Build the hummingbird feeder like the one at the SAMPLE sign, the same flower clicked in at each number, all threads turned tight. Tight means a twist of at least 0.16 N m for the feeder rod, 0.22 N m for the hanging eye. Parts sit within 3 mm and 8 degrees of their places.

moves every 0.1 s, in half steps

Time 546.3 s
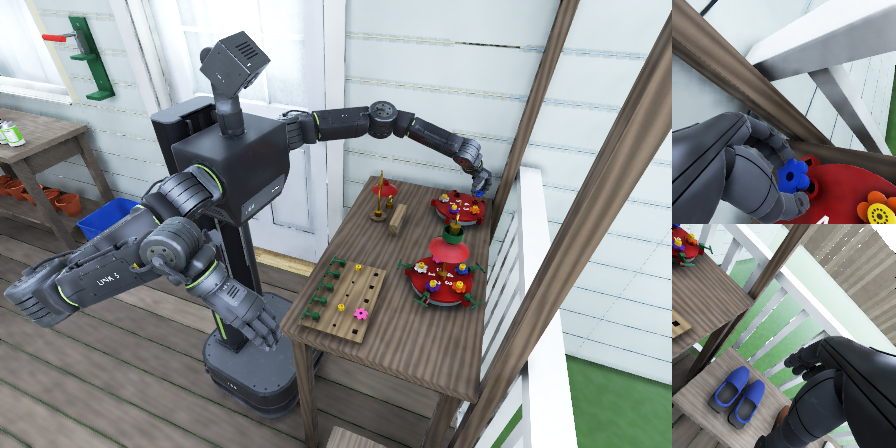C538 R465631342500600500595500468080t513490603i518589604m503590605r489590602l476588586e375619352 L628671511503600501414503450031t513483604i520439605m505439605r492464548l481465543e538611528

hold
hold
L497510503498500500500
L495522505496500501500
L495526505
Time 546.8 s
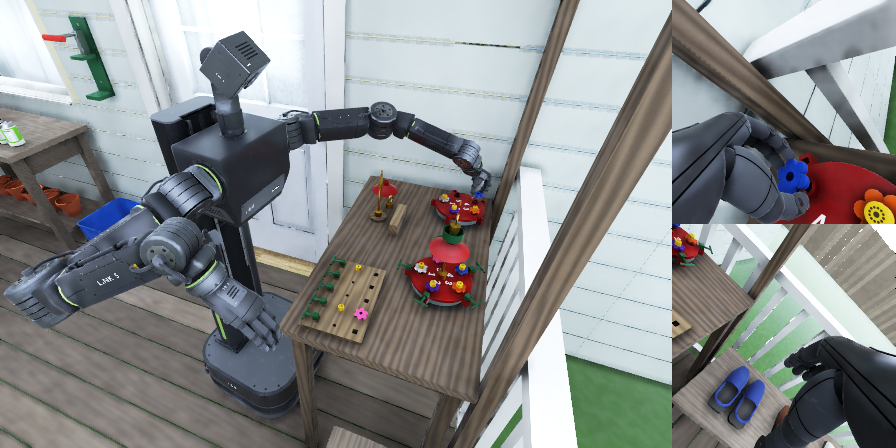C538 R465631342500600500595500468080t513490603i518589604m503590605r489590602l476588586e375619352 L628673511502600500414502450031t513483604i520439605m505439605r492464548l481465543e538612529

L497522503
L498514500
L498512500
hold
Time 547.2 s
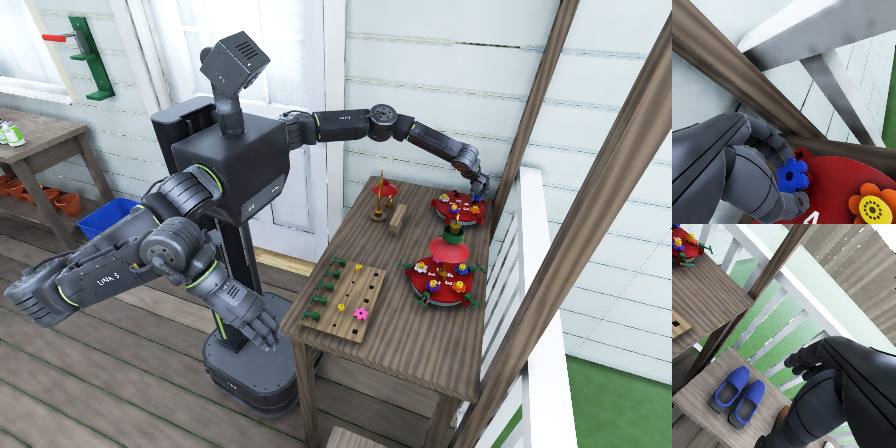C538 R465631342500600500595500468080t513490603i518589604m503590605r489590602l476588586e375619352 L628676511502600500414502450031t513483604i520439605m505439605r492464548l481465543e538614528

hold
Lt501491498
L498500500t501490498i499505499m500504499
Li499506499r500500499l500500499
Lm500505499
hold
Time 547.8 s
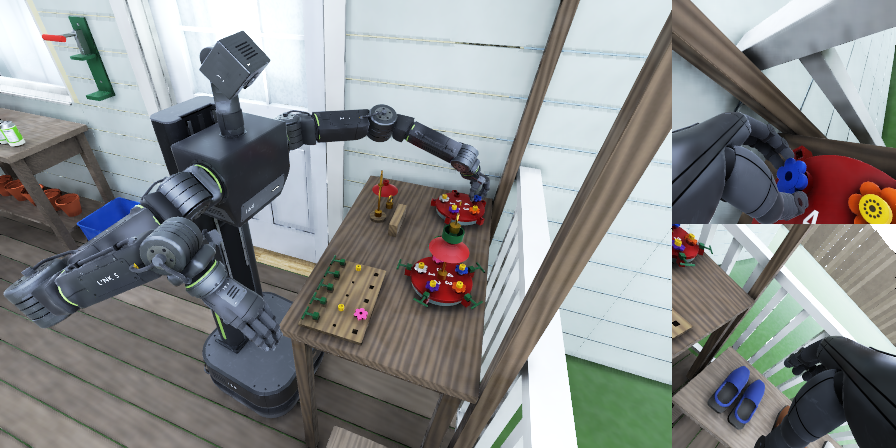C538 R465631342500600500595500468080t513490603i518589604m503590605r489590602l476588586e375619352 L628676511502600500414502450031t512482604i520439605m505439605r492464547l481465542e538614528

hold
Lt501495500i500503500m500502500
Lt499500500i500500501m500500499
Lt500501500i500499500m500499500
Lt500502500i500498500m500498500
Lt500502500i500498499m500498500
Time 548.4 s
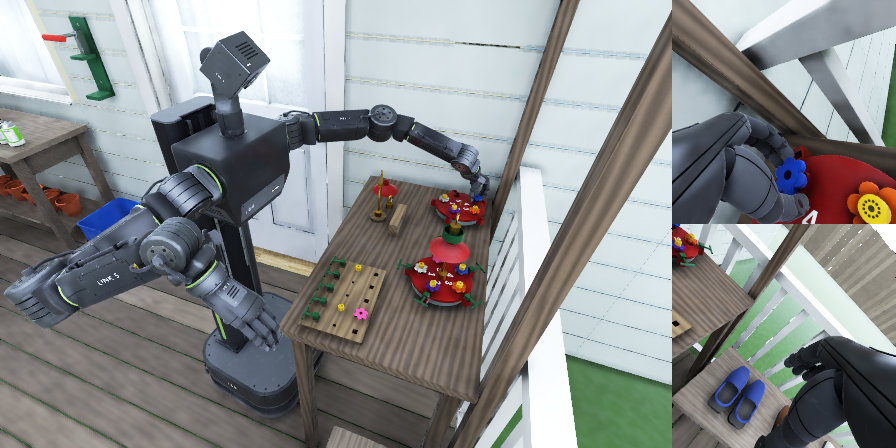C538 R465631342500600500595500468080t513490603i518589604m503590605r489590602l476588586e375619352 L628676511502600500414502450035t512484604i520436605m505437605r492464547l481465542e538614528

L498498500t500503500i500497500m500497500
Lt500505500i500496500m500496500r500500501l501502502
Lr500502505l501502503
Lr500501504l500501503
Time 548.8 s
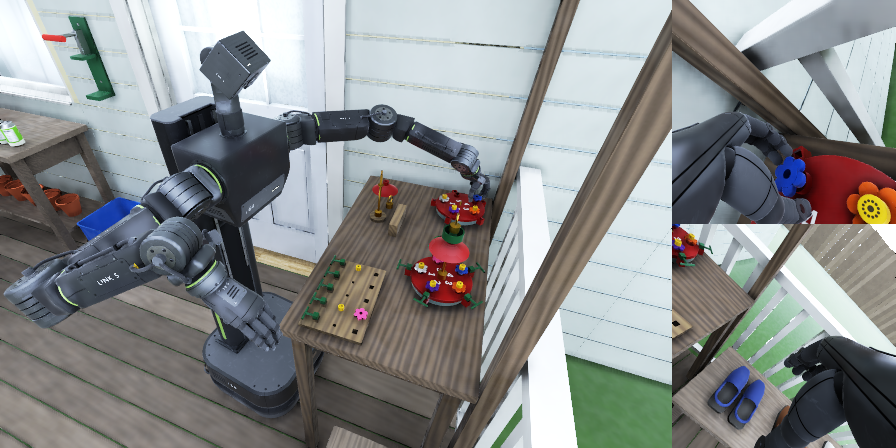C538 R465631342500600500595500468080t513490603i518589604m503590605r489590602l476588586e375619352 L628676511502600500414502450043t512489604i520433605m505433605r492466550l482467545e538614528

Lt501501500l500501502
Lr500500502l500499503
hold
Lr500500502l500500502
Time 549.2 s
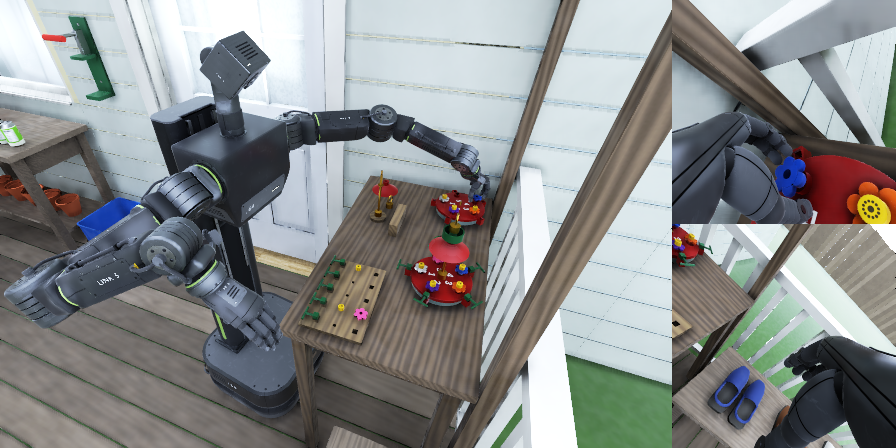C538 R465631342500600500595500468080t513490603i518589604m503590605r489590602l476588586e375619352 L628676511502600500414502450044t513489604i520432605m505432605r492466553l482466548e538614528

Lr500500502l500500501
L498488500
L498474500502500500500r500500502l500500501
L499470502504500499500
L499480502l501501501
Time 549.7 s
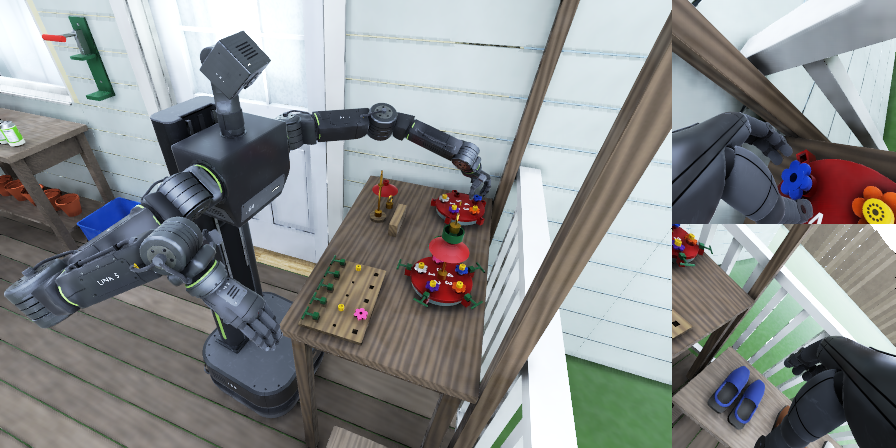C538 R465631342500600500595500468080t513490603i518589604m503590605r489590602l476588586e375619352 L628673511502600501414502450044t513489604i520432605m505432605r492466555l481466549e538613529

hold
hold
hold
Lt500494500i500506500m500505500
Lt500489500i500511500m500511500
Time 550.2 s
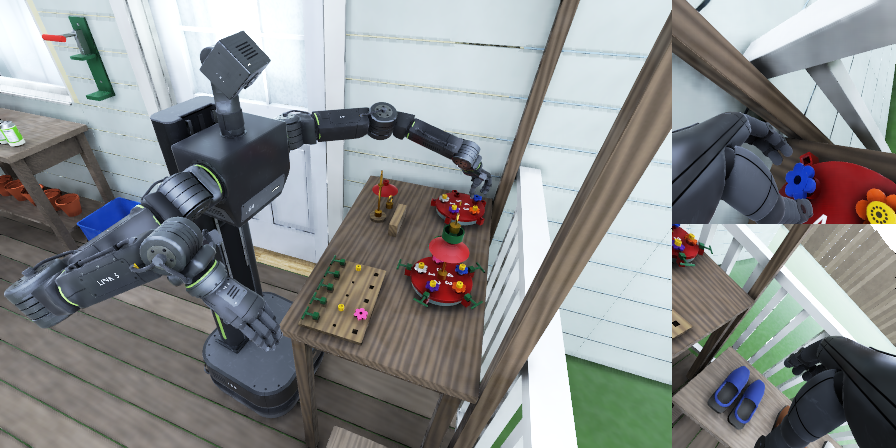C538 R465631342500600500595500468080t513490603i518589604m503590605r489590602l476588586e375619352 L628672511502600501414503450042t513488604i520434605m505434605r492466555l482467550e538612529

Lt500488500i500512500m500511500
Lt500490500i500510500m500510500
Lt500493498i499504499m500503499
Lt500501500i500501500m500501500
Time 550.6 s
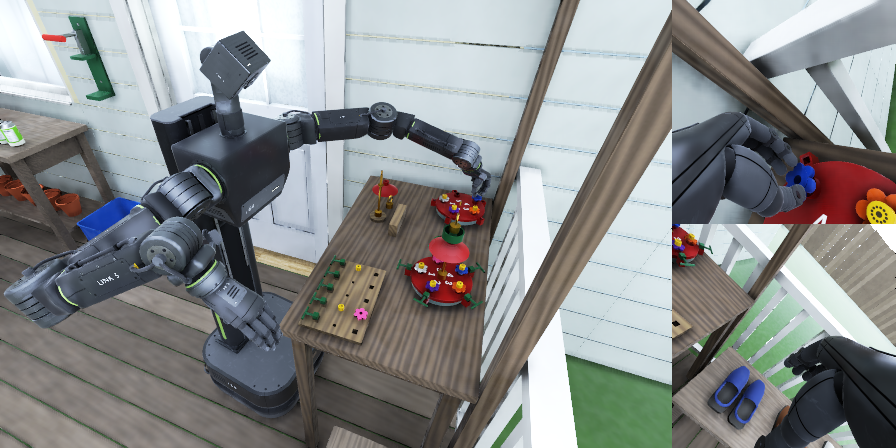C538 R465631342500600500595500468080t513490603i518589604m503590605r489590602l476588586e375619352 L628672511502600501414503450015t513474604i520447605m505446604r492466555l482467550e538612529

Lt500501500i500501500
Lt501488496i499507498m500507498r500500499l500500499
Lt500500501i500501500m500501500r500501500l500500501
Lt500497500i500501500m500501500l500500501
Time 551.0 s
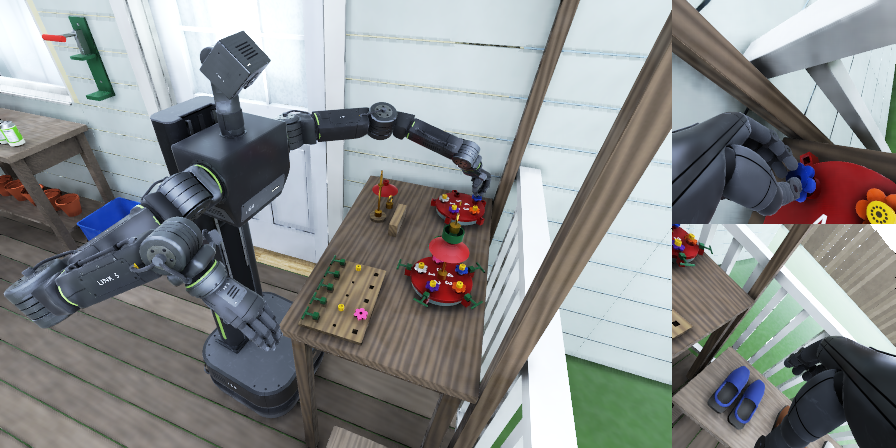C538 R465631342500600500595500468080t513490603i518589604m503590605r489590602l476588586e375619352 L628672511502600501414503450010t513471603i520450604m505448604r492466555l482467550e538612529

Lt501488496i499506498m500506498r500500498l500500499
Lt500498500i500500501m500501500r500499500l500500499
Lt501492497i499503499m500504499r500499499l500500498
Lt499509503i501495502m500496502r500500501l500500501
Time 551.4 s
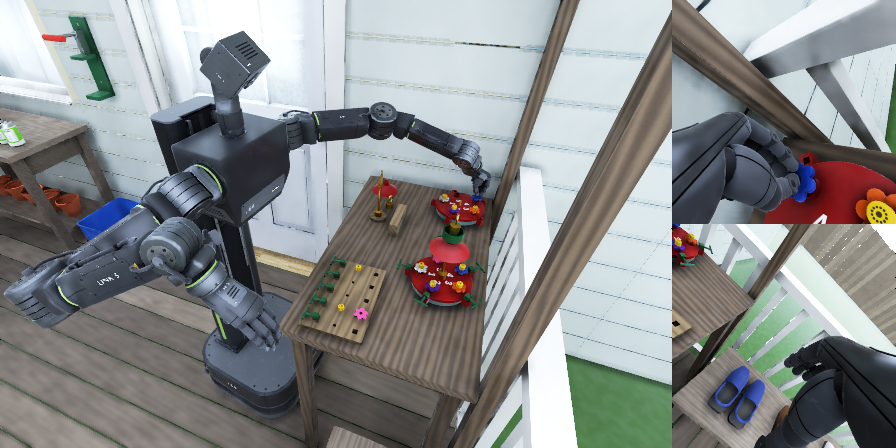C538 R465631342500600500595500468080t513490603i518589604m503590605r489590602l476588586e375619352 L628672511502600501414503450000t514464602i519452604m505452603r492466554l482467549e538612529

Li501496501
hold
L498502500r500500501
L498510500
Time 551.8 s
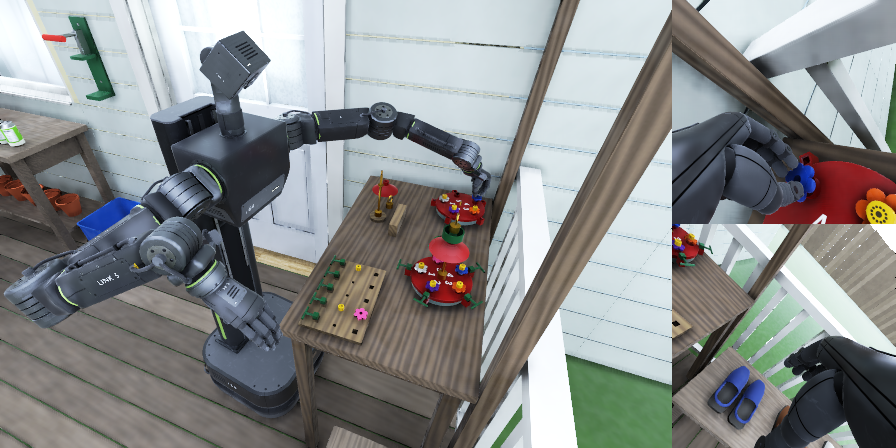C538 R465631342500600500595500468080t513490603i518589604m503590605r489590602l476588586e375619352 L628673511502600501414503450012t513473604i520448605m505448605r492466555l482467550e538612529

L498516500t500501500
L498518500
L499522502
L499526502
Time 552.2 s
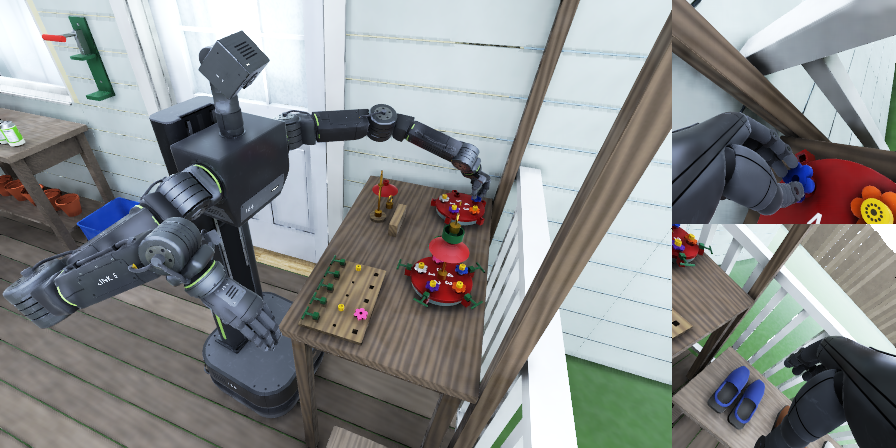C538 R464631342500600500595500468080t513490603i518589604m503590605r489590602l476588586e375619352 L628674511503600501414503450013t513473604i520448605m505448605r492466556l482467550e538614528

L499526502
L499522502m500500501
Li500501500
Lt500502501
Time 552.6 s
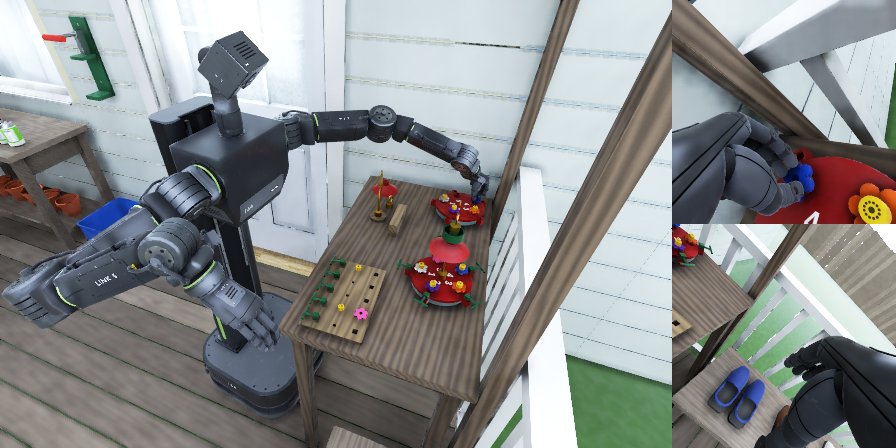C538 R464631342500600500595500468080t513490603i518589604m503590605r489590602l476588586e375619352 L628675511503600501414503450013t513472604i520447606m505448605r492466556l482467550e538615527

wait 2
L499506502t499509501i499495500m500493501
L499496502t499517500i500488499m500486500
L500492502t500523500i500483499m500482500
L499492502t500521499i500489499m500484499
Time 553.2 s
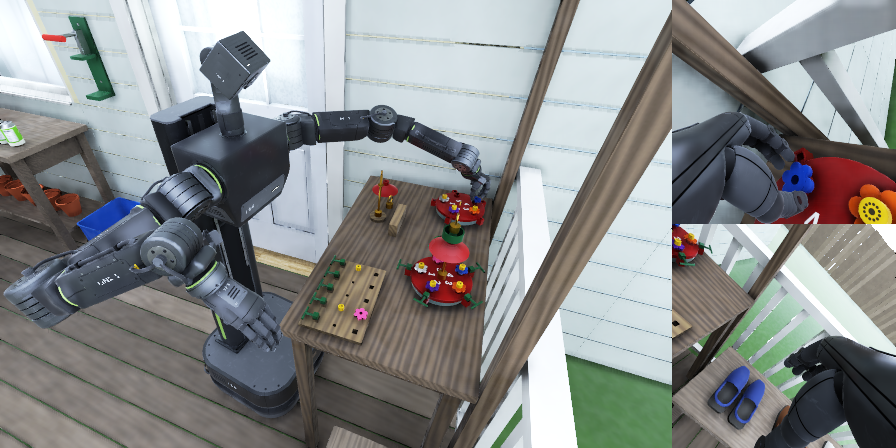C538 R465631342499600500595501468080t513490603i518589604m503590605r489590602l476588586e375619352 L628675511502600501414503450038t512486604i520436605m505435605r492466556l482467550e538614528

Lt500504500i500497500m500496500
Lt500496500i500502501m500503500
Lt500494501
Lm500503500
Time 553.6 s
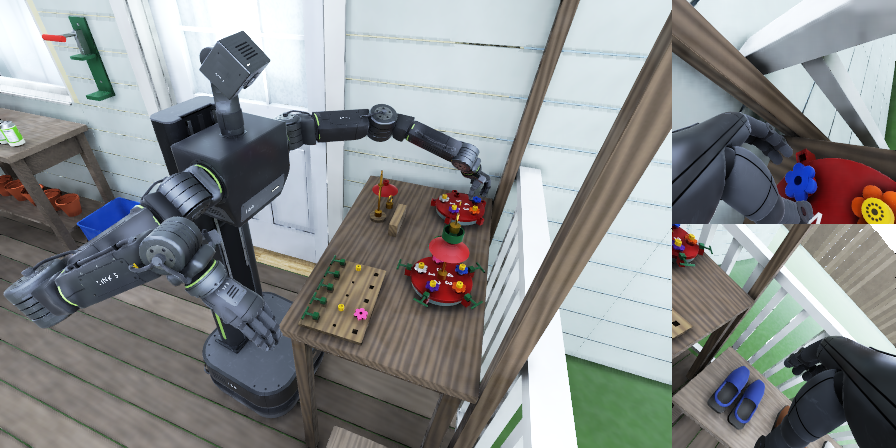C538 R465631342500600500595500468080t513490603i518589604m503590605r489590602l476588586e375619352 L628674511502600501414503450044t512489604i520433605m505432605r492466556l482467550e538614528

Re504498499 L498506500t500498500e502498491
L498512500
L498514500
L498516500
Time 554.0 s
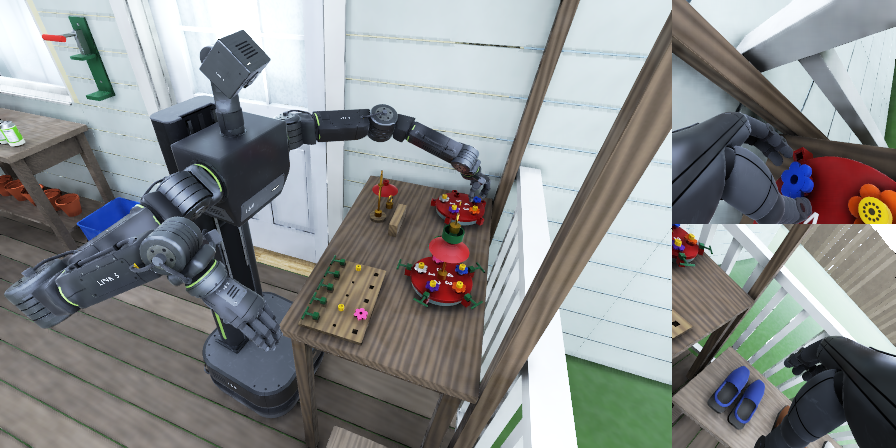C538 R465631342500600500595500468080t513490603i518589604m503590605r489590602l476588586e375619352 L628676511502600501414503450041t513487604i520434606m505434605r492466556l482467550e538614527

L498510500
hold
hold
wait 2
Lt500498500i500503500m500503500
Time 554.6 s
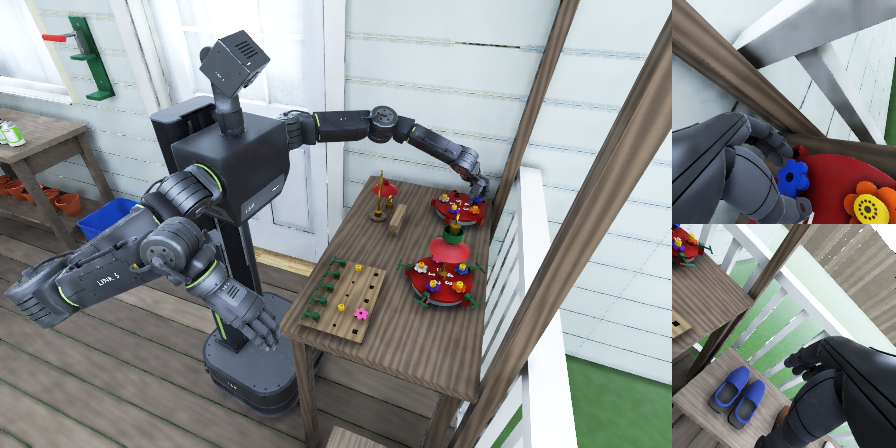C538 R465631342500600500595500468080t513490603i518589604m503590605r489590602l476588586e375619352 L628678511502600501414503450041t513487604i520434606m505434605r492466556l482467550e539615527

Lt500495500i500506500m500505500
Lm500505500
Lt500496500i500506500m500505500
Lt500501500i500501500m500505500
Lt500498500i500502500m500501500
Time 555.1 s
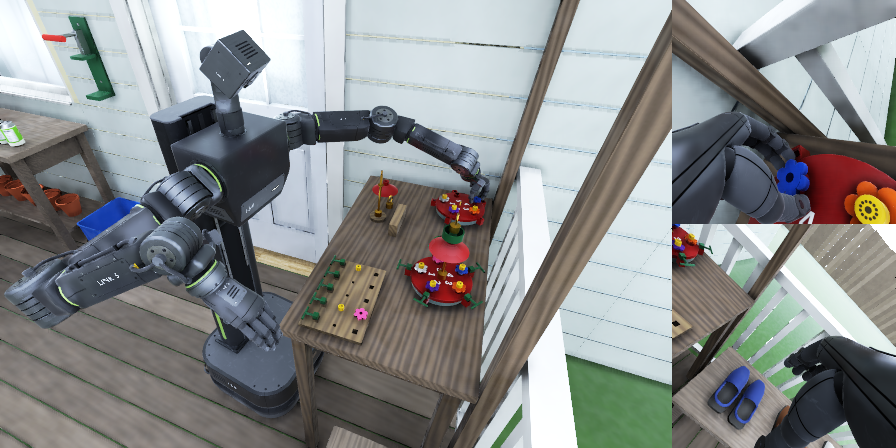C538 R465631342500600500595500468080t513490603i518589604m503590605r489590602l476588586e375619352 L628678511502600501414503450032t513484605i520440606m505439605r492466555l482467549e539615527

Lt501493499i500504499m500501499r500500498l500500498
Ll501500498
Lt500492499i499505499m500503499r500500497l501500498
L499496502t500493499l501500498
L499492502r500500498l500500498
Lr500500498l500500498
hold
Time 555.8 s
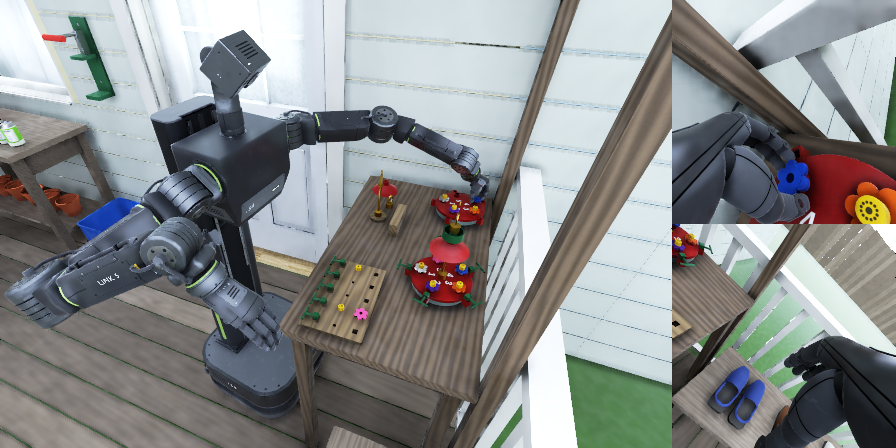C538 R465631342500600500595501468080t513490603i518589604m503590605r489590602l476588586e375619352 L629678511502600501414503450032t512484605i520440606m505440605r492466551l482467546e538614527

L496494501
Lt501493499r500499499l500499499
hold
Lt501494499i500503499
Lt500498500i500501500m500501500l500501500
Lt500501500i500499500m500499500r500501501
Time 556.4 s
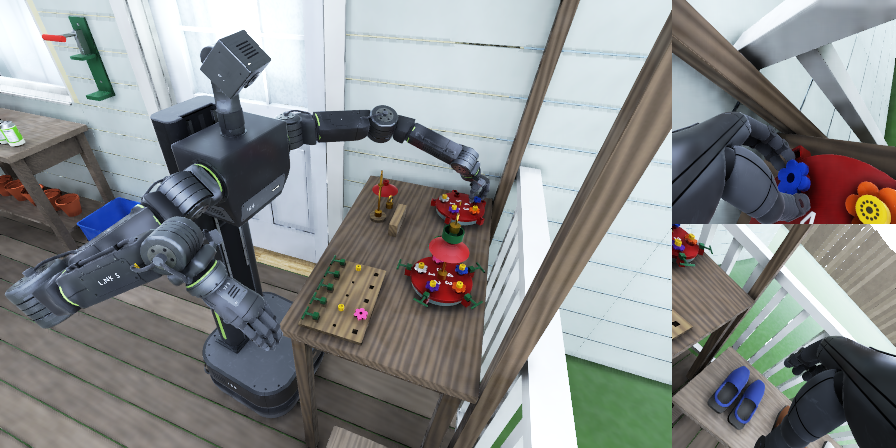C538 R465631342500600500595500468080t513490603i518589604m503590605r489590602l476588586e375619352 L628677511502600501414503450032t513484605i520440606m505440605r492465550l482466545e538614527

Lt500501500i500499500m500499500l500501501
Lt500502500i500498500m500498500
Lt500503500i500498500m500497500
Li500497500m500497500
Lt500501500i500496500m500497500r500500502l500500501
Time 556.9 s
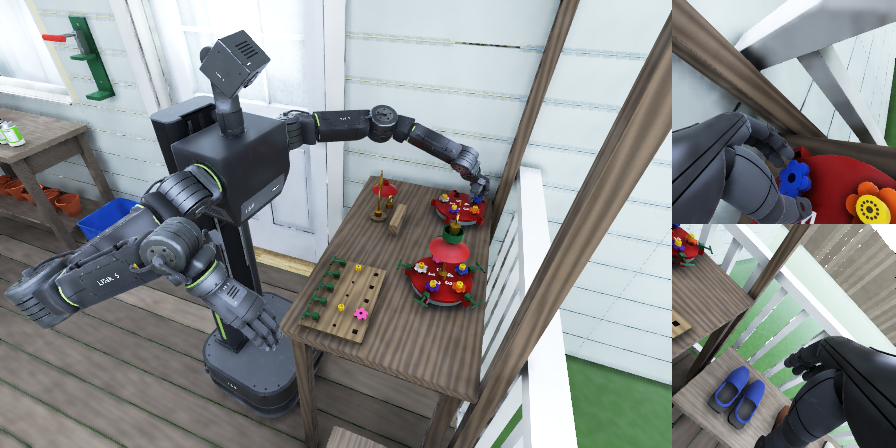C538 R465631342500600500595500468080t513490603i518589604m503590605r489590602l476588586e375619352 L628677511502600501414503450040t513488605i520435606m505435605r492466552l482467546e538614527

Li500498500
Ll500500501
L496494499t500499500r500500502l500500501
L484474492500504500500l501500501
L466456480499510502500r500500502l501500503
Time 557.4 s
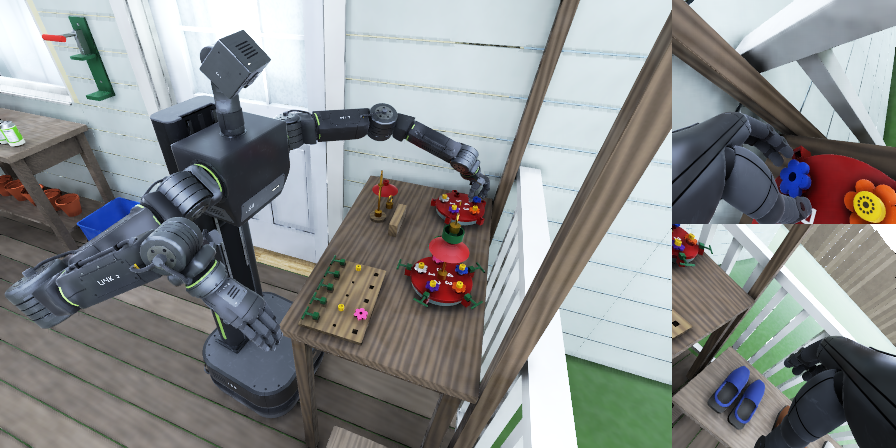C538 R465631342500600500595501468080t513490603i518589604m503590605r489590602l476588586e375619352 L627675510502600501413503451040t513487605i520434606m505434605r492467554l482467548e538613528

L437458460497520505500l500500501
L409472440496528507500l500500501e480464561
L394484427496534509500l500500501e477470557
L386490423497536511500e478476546
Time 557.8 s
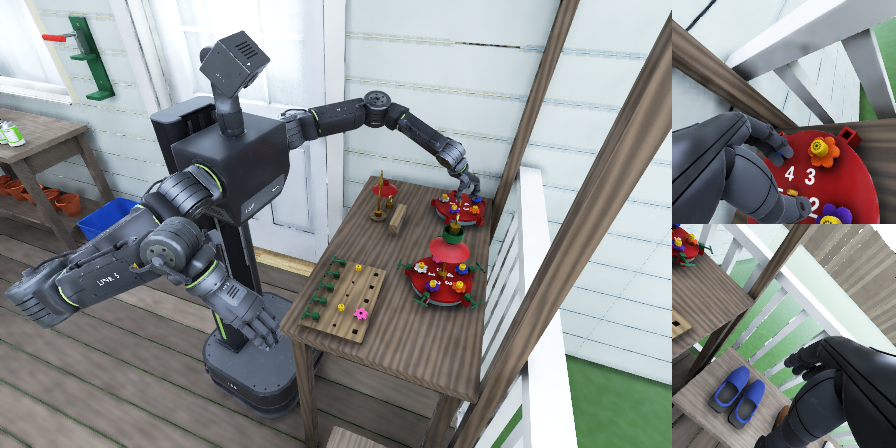C538 R465631342500600500595500468080t513490603i518589604m503590605r489590602l476588586e375619352 L611670499499600499406499467040t513487605i520434606m505434605r492467555l482468550e534606539

L386492421497538511500
L386492421497538511500
L386492421498538509500
L384494421499536504500
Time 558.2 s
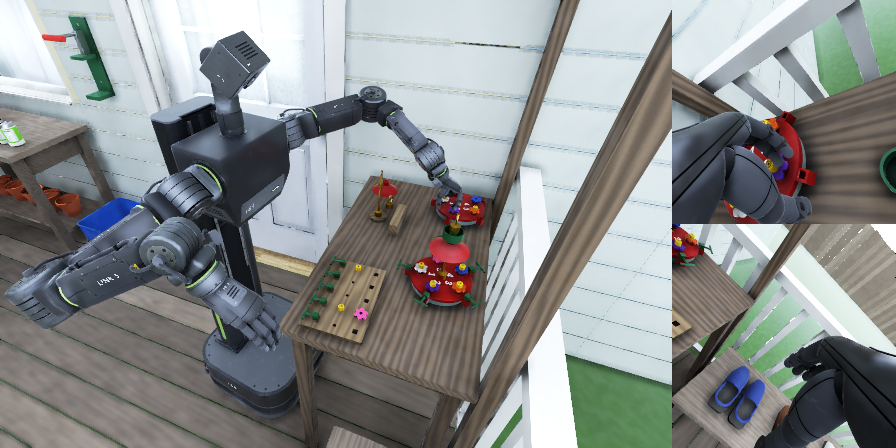C538 R465631342500600500595501468080t513490603i518589604m503590605r489590602l476588586e375619352 L591668485494600499401494489040t513487605i520434606m505434605r492467555l482467550e531604546

L383496420499536502500e498490500
L385500419499538502500
L386506421500538502500
L386512421500538502500
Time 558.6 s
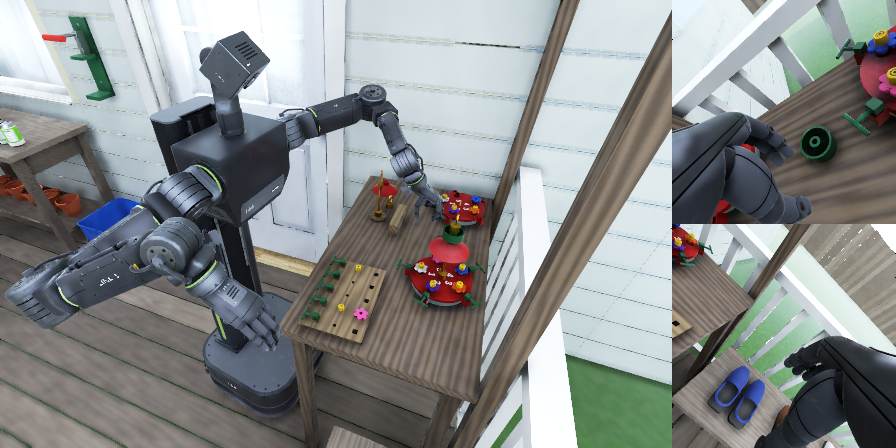C538 R465631342500600500595501468080t513490603i518589604m503590605r489590602l476588586e375619352 L571669470495600501401494512040t513487605i520434606m505434605r492467555l482467550e531603545

L386516421500536500500e517496461
L384518421498536500500e520498454
L384518421498538499500e521496443
L384518421497538497500e523498433
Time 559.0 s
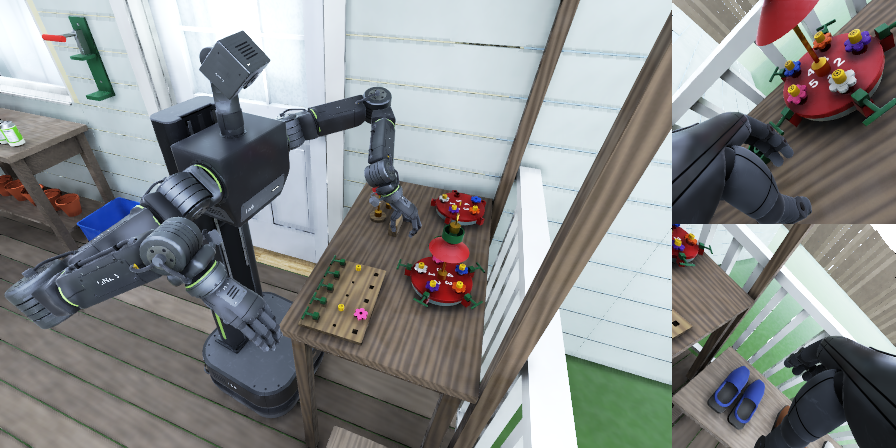C538 R465631342500600500595500468080t513490603i518589604m503590605r489590602l476588586e375619352 L550672456496600502406496534040t513487605i520434606m505434605r492467555l482467550e535603537

L384520423497538495500
L384520423494536493500
L387520425494536491500
L390518428492536492500e514518406
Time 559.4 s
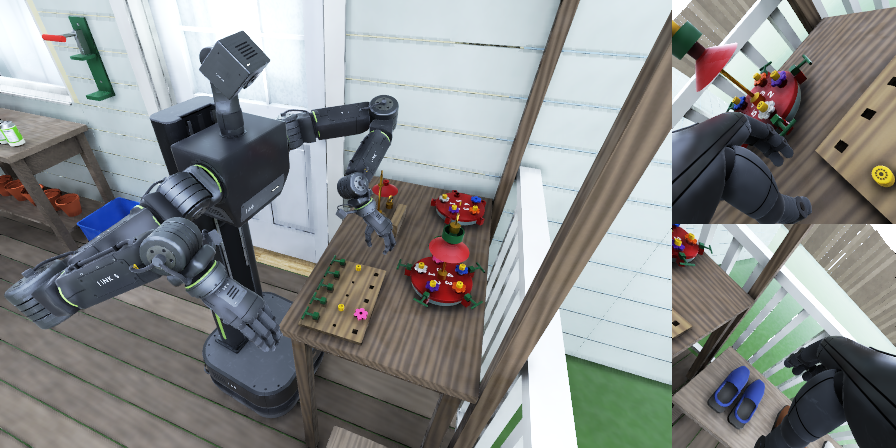C538 R465631342500600500595500468080t513490603i518589604m503590605r489590602l476588586e375619352 L530676442502600500416502555040t513487605i520434606m505434605r492467555l482467550e539604522

L407516439492530494500e507516412
L426512452495524495500e502504423
L456506472495514497500e498498449
hold
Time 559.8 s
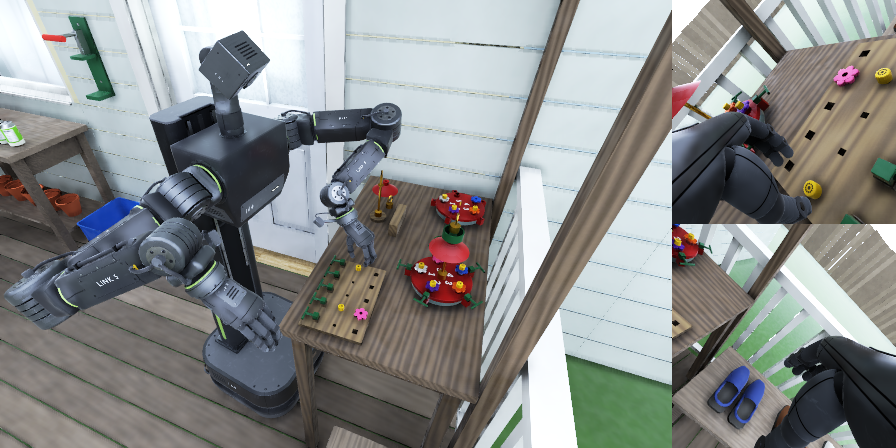C538 R464631342500600500595500468080t513490603i518589604m503590605r489590602l476588586e375619352 L518678433505600496424506565040t513487605i520434606m505434605r492467555l482467550e540606508

hold
L499500504
hold
L499502502t500497500i500504500m500503500
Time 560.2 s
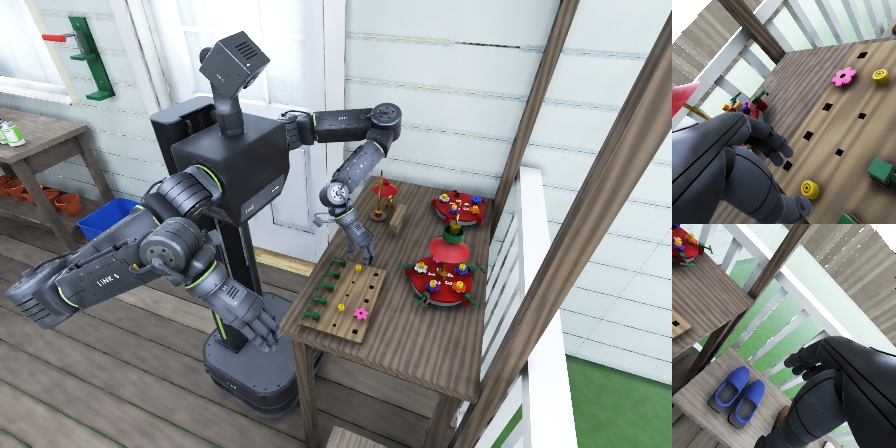C538 R465631342500600500595500468080t513490603i518589604m503590605r489590602l476588586e375619352 L518678433505600496425506565040t513487605i520434606m505434605r492467555l482467550e540605508

L499516502t500495500i500506500m500505500
L499532502t500495500m500505500
L501542504500502500500t500495499i500503499m500502499l500500499
L501540504t500499500m500502500l500499500
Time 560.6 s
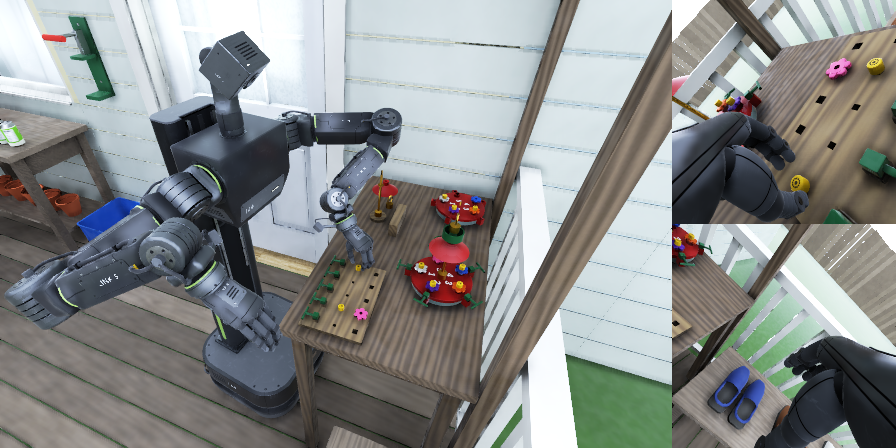C538 R465631342500600500595500468080t513490603i518589604m503590605r489590602l476588586e375619352 L518683433504600496425506566028t513481604i520441605m505439605r492467555l482467550e540609507

L499526504t500499500m500501500
L499512502
hold
Ll500501500
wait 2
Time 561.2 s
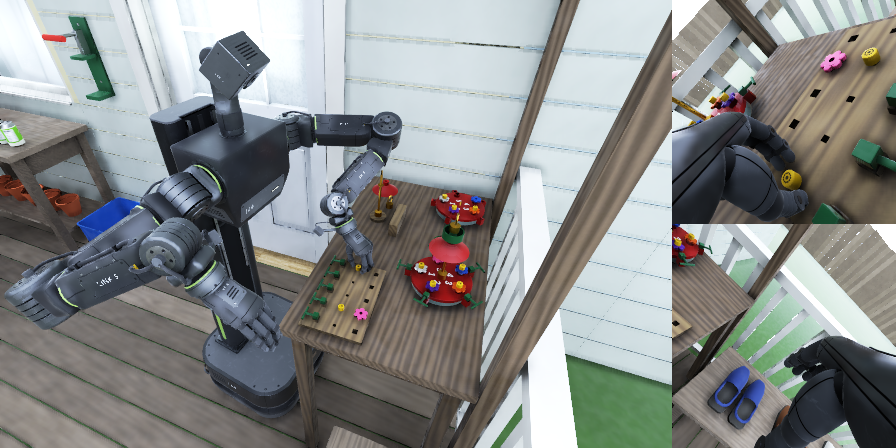C538 R465631342500600500595500468080t513490603i518589604m503590605r489590602l476588586e375619352 L518686433504600496425506566028t513481605i520441605m505440605r492467555l482468550e540612506

hold
L501498504
hold
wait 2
Lt500497500i500501501m500503500
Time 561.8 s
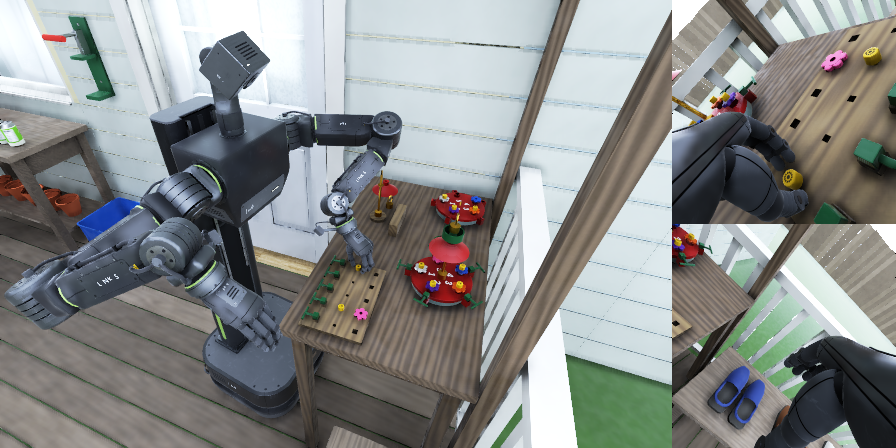C538 R465631342500600500595500468080t513490603i518589604m503590605r489590602l476588586e375619352 L518686434504600496425506566028t513481605i520441605m505440605r492467555l482468550e540612507

Lt500492500i500507501m500508500
Lt500494500m500506500
Lt500494499i499503499m500503499r500500499l500500499
Lt500499500i500504499m500502500r499500500l500499500
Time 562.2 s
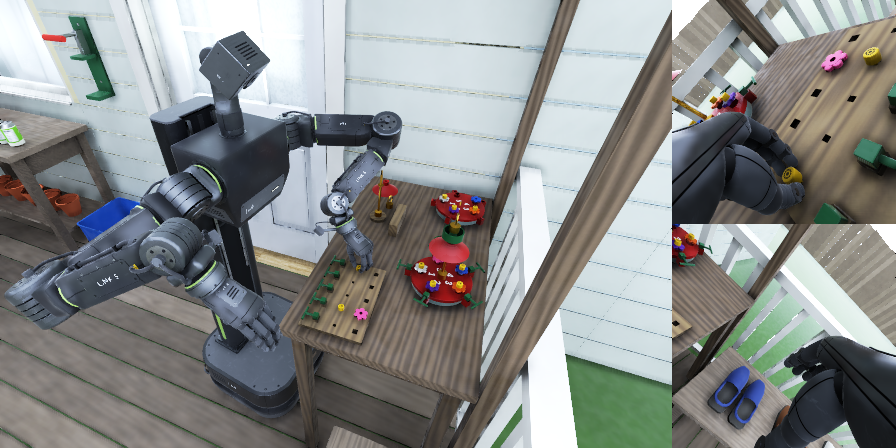C538 R465631342500600500595500468080t513490603i518589604m503590605r489590602l476588586e375619352 L518686434504600496425506566014t513473604i520447605m505447605r492467555l482467550e540612507

Lt500496500i500504500m500504500
hold
Lt500497499i500501499m500501499
Lt500493497i499502498m500502498r500499498l501500498
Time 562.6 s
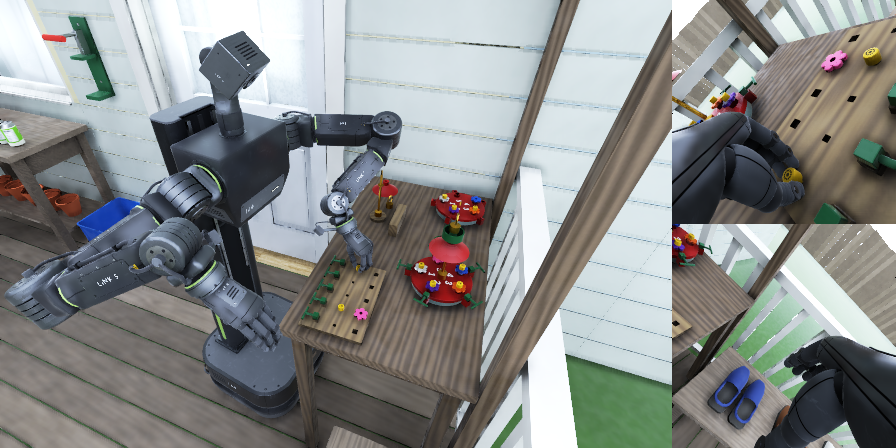C538 R465631342500600500595500468080t513490603i518589604m503590605r489590602l476588586e375619352 L518686434505600496425506566011t513473605i520449605m505449605r491466555l482467550e540612507

Lt501492497r500500497
L501494504t501492498i499504499m500503499l501500498
L503474505500498500500r500500498l500500498e499478506
L511452512t500493498r500500498l500500498e499458521
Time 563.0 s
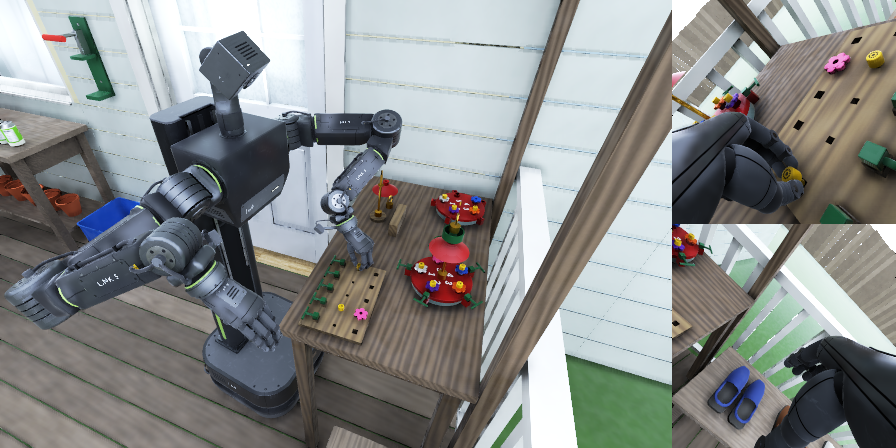C538 R465631342500600500595500468080t513490603i518589604m503590605r489590602l476588586e375619352 L519683434504600496425506566010t513471604i520449605m505449605r491466552l482467547e540611507

L541442531500492500500r500500498l500500498
L569444553500486500500r500500498
L591448568500482500500r500499498l500499498
L599450575500482500500e476468613
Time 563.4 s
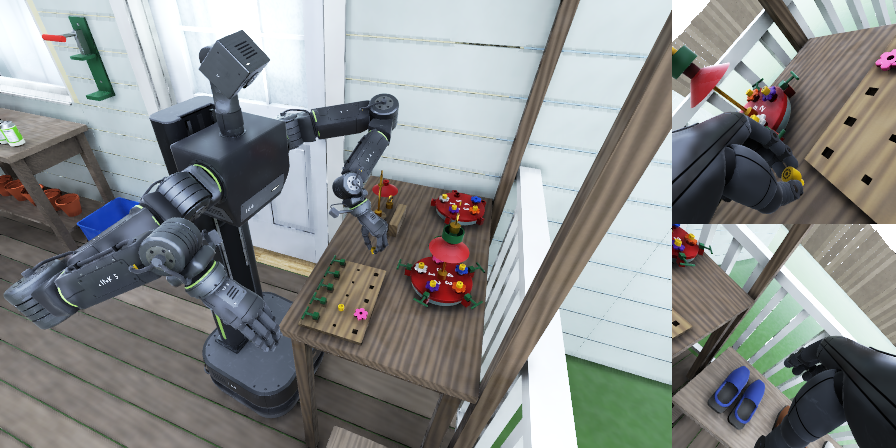C538 R465631342500600500595500468080t513490603i518589604m503590605r489590602l476588586e375619352 L531673443505600496420506559010t513471604i520449605m505449605r492466549l482466545e539603521

L601452574500482500500e471472606
L603454574500482500500r500499498l500499498e467480599
L603464576502480500500e468492586
L605474577502480500500e469502576
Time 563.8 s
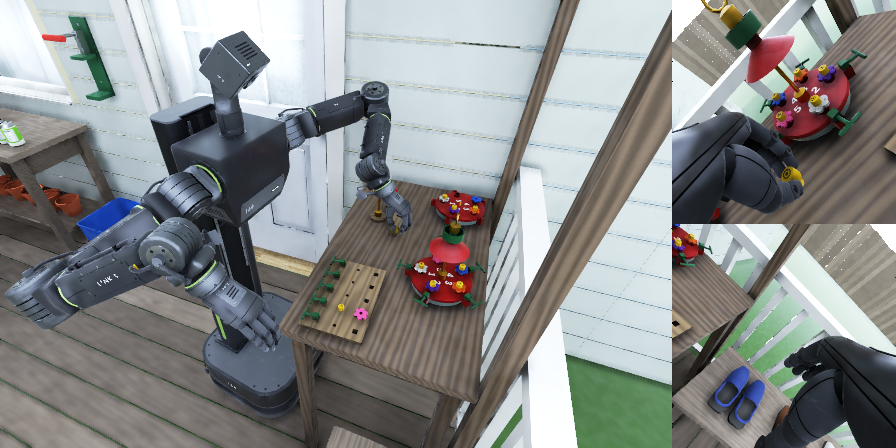C538 R464631342500600500595500468080t513490603i518589604m503590605r489590602l476588586e375619352 L550666456505600497413506550010t513471604i520449605m505449605r492465547l481465543e533599540

L607486577501480498500e473516564
L608492578500480498500e475526556
L608498580500480498500
L608498578500480500500
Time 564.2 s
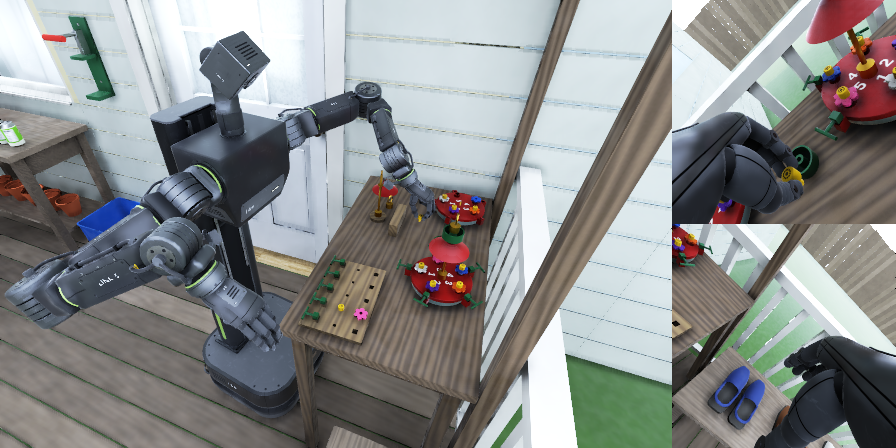C538 R465631342500600500595500468080t513490603i518589604m503590605r489590602l476588586e375619352 L570665470505600497408506539010t513471604i520449605m505449605r492465547l481465543e528603551

L608498578501480498500
L608498578501478498500
L608498578501478498500
L608498578500480498500e503498495
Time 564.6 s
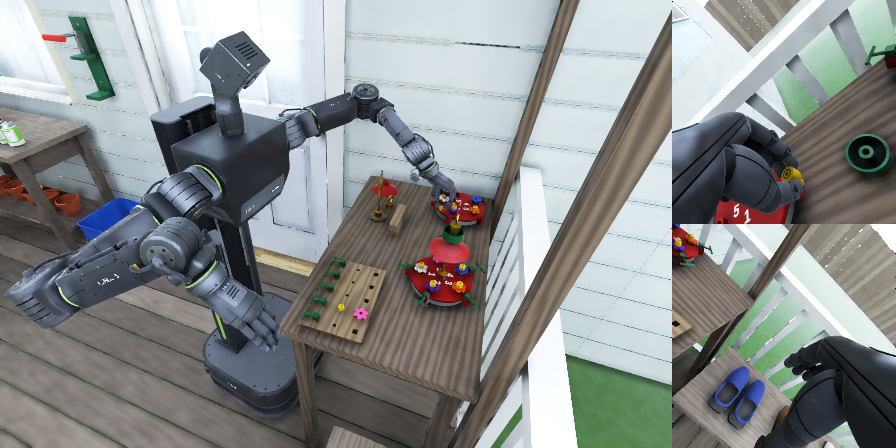C538 R465631342500600500595500468080t513490603i518589604m503590605r489590602l476588586e375619352 L590665484505600498404506526010t513471604i520449605m505449605r492465547l481465543e526605555

L607498577500480498500
L607496577501480498500
L607498577501480498500
L607496577501480498500
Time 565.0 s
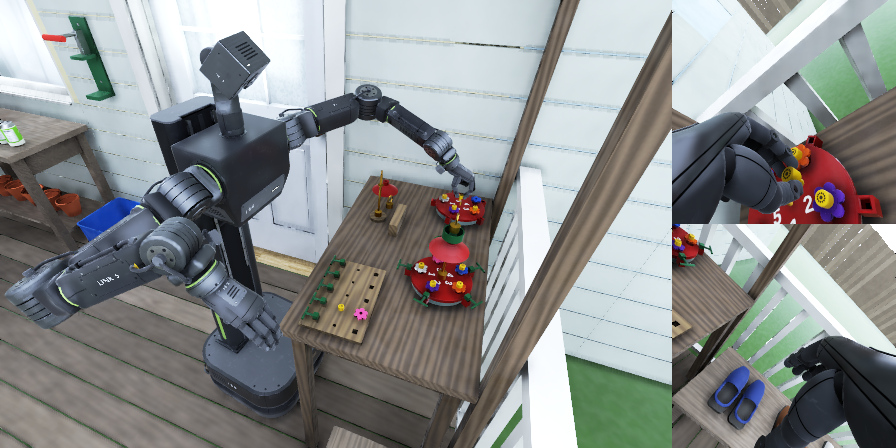C538 R465631342500600500595500468080t513490603i518589604m503590605r489590602l476588586e375620352 L610664498505600499401505514010t513471604i520449605m505449605r492465547l481465543e528605552

L607498577500480498500
L602500572501480498500
L579514555501484498500e531516441
L550530535501490498500
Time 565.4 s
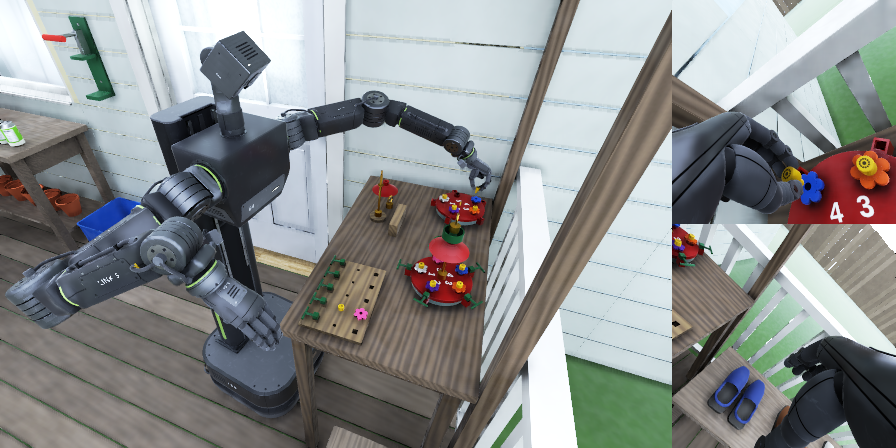C538 R465631342500600500595500468080t513490603i518589604m503590605r489590602l476588586e375620352 L627666510505600499400505504010t513471604i520449605m505449605r492465547l481465543e533608543

L525526517
hold
hold
L498500499
